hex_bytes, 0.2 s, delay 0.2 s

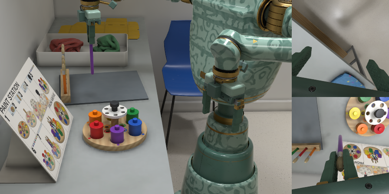R -198 512 1496, -1 100 0, 38 0 -93, 12. L 216 571 1014, -1 100 0, 54 0 -84, 110. Base. Camera 843, 1 45 89, 100 -1 0

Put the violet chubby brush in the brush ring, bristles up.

862A68844800800800FFB800800800800800800000800800800
